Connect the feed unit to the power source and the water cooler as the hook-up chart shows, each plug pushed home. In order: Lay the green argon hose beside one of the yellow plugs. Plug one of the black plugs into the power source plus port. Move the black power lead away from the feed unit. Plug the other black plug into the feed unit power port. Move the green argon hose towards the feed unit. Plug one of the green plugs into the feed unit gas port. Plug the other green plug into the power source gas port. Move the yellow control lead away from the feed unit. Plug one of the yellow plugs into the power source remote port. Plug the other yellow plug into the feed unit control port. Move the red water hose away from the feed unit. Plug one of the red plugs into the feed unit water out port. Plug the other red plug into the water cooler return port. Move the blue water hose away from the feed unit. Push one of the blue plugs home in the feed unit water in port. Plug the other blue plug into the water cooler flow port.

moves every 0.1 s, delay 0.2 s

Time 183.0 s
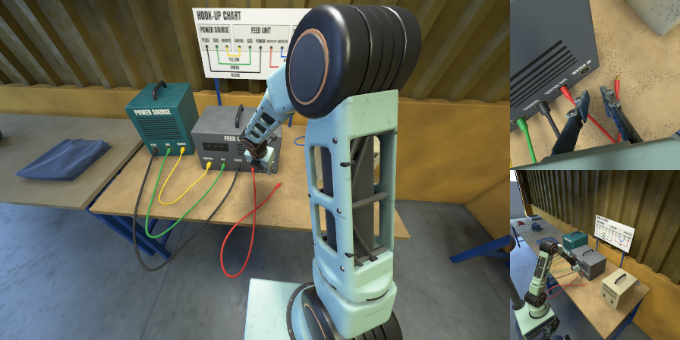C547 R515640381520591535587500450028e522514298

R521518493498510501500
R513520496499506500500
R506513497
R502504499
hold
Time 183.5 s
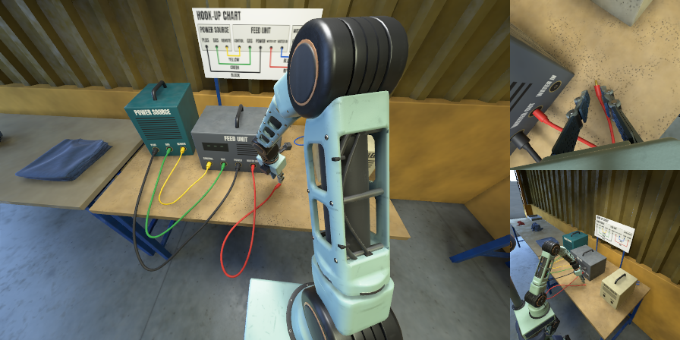C547 R528649377526593527572500431028e522517302

hold
R501510501500501500500
R502519501
R501522501500501500500
R500519500
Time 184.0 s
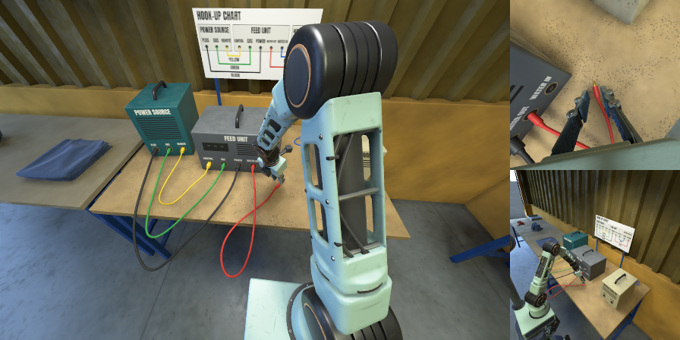C547 R529650377526593527572500431028e522518304

R500514500
R500510499500500500472
R500506500e502503504
R500503500e503501503
Re501500501
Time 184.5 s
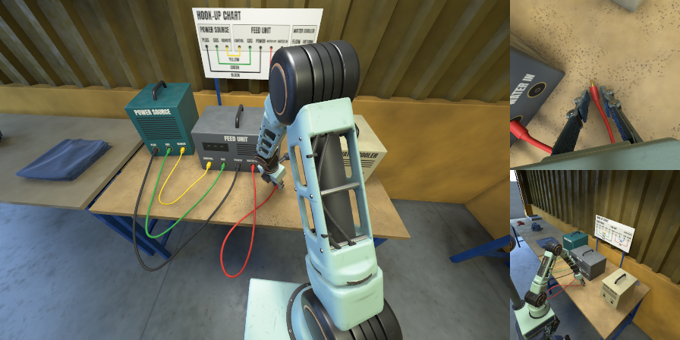C547 R529660377527593526571500430025e518523309

hold
hold
R501489499
R502476499500499500500
R508466499500497500500
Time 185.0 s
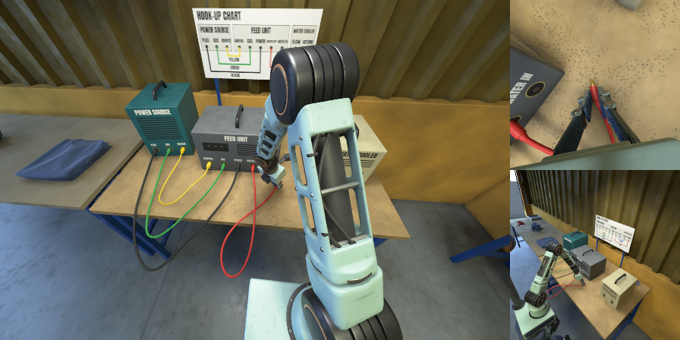C547 R529660377526593527571500430015e518523309

R516462497500495500500
R529464494500493501500
R540469490499491501500
R547478489499490500500
R551486489500490500500
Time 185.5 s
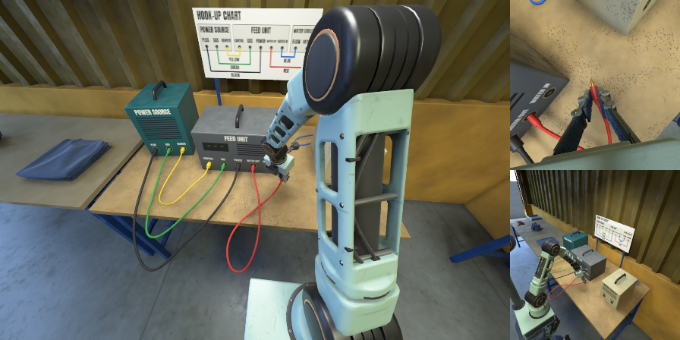C547 R536643375524593529576500435015e529513297

R553492488500489500500
R553495488499488500500
R553497488499488499500
R553499488500488499500
R554500487500488500500
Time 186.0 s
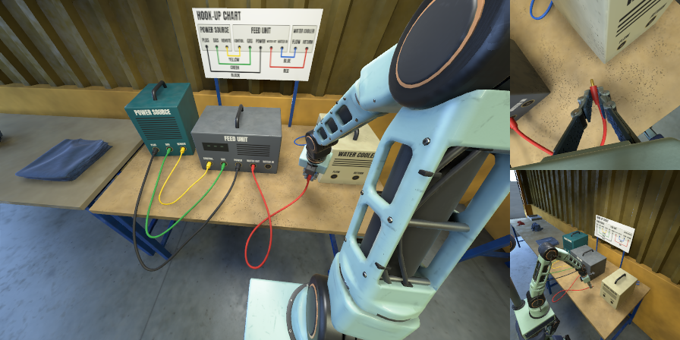C547 R563636368518593533587501452015e544508285

R554501487499488500500
R554502488500488500500
R554504488500489500500
R554507487499490500500e548515483
R551510490500490500500e547519485
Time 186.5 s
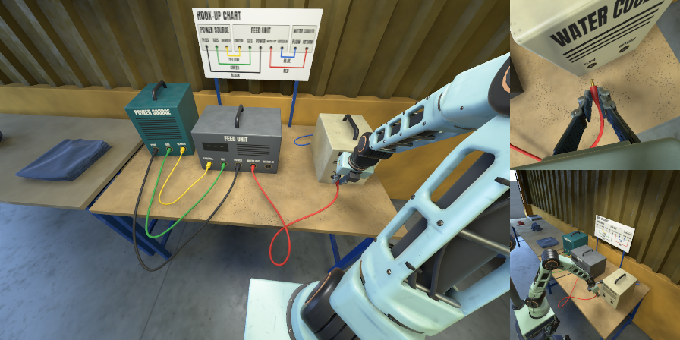C547 R595636360510593536596500474015e568511276

R544514497501492500500e540521493
R533517505500494499500e533521502
R520516513500496498500e522518510
R511513517500497499500e514515515
R505510517e507511515
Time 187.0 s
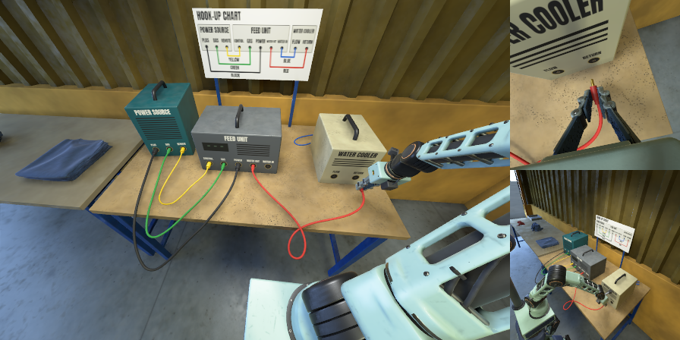C547 R616643358504593537599501487015e587520272

R502507514e504508513
R501504508e502504507
Re500501502
hold
R499500500500499500500
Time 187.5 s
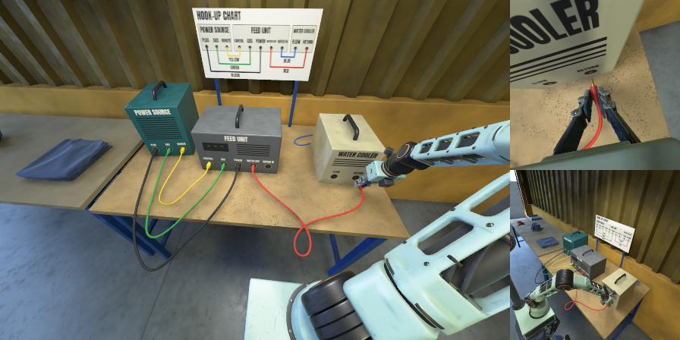C547 R620648365504593537599500490015e591525279

hold
hold
hold
hold
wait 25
R502499503499499500500
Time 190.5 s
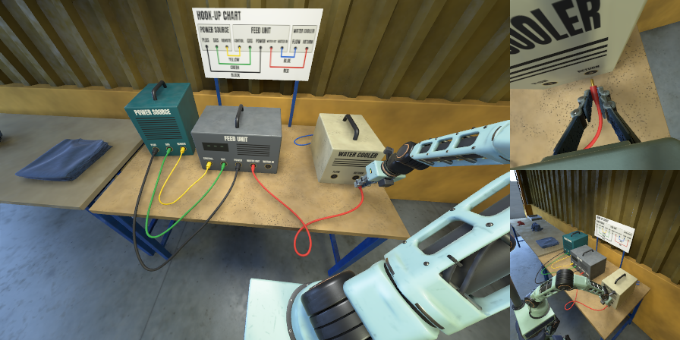C547 R620648366504593537600500490015e591525279

R503498506498499500500
R502500507
R501503507
R501503505
R501502504
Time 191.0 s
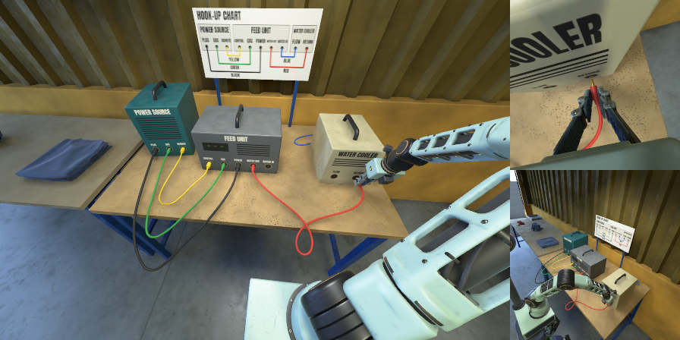C547 R620648368503593536600500491015e592526281

R501501503500500500500
R500500503
R500499503
R500499503
hold
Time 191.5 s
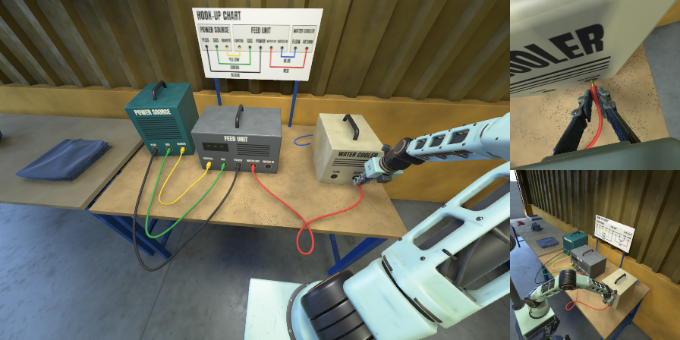C547 R621648370503593536600500490015e592528283

hold
hold
R501499504
R501499506
R501499508
R501500509
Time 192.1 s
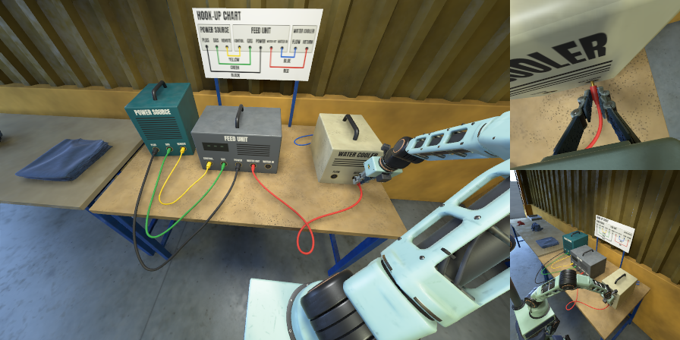C547 R621648371503594535600500491015e592528283

R501500508
R501500510
R502500512
R502500514
hold
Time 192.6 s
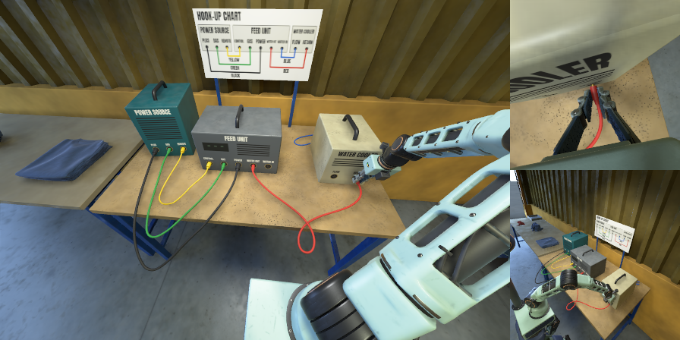C547 R621648374503594534600500491015e593529286

hold
hold
R501500505
R500500501502500499513
R500500500
R500500500
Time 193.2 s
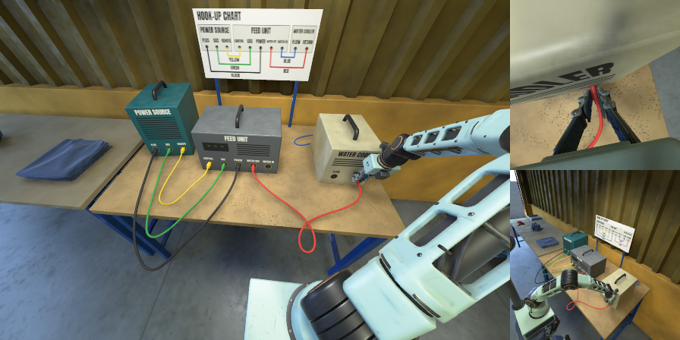C547 R621648374503594535600500491015e592529286

hold
R500499498
R499490493
R496481487
R485476483501500500500
